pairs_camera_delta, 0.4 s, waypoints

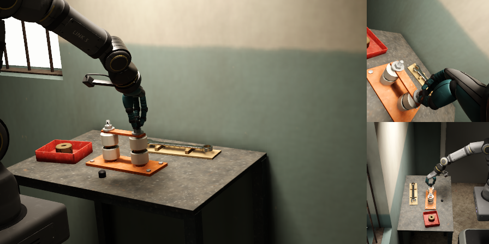R -114 2 1432, 6 96 28, 36 -28 89, 11, tips 13 27 104, 20 51 105, 5 51 105. Base. Camera 1319, -6 -96 -28

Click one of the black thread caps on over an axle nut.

position x=+0 y=-3 z=+0 rotation rx=+0.1 ry=+0.1 rz=-0.1 grip=+6 thumb thumb_x=+0 thumb_y=-3 thumb_z=+0 index index_x=+0 index_y=+4 index_z=+0 middle middle_x=+0 middle_y=+4 middle_z=+0
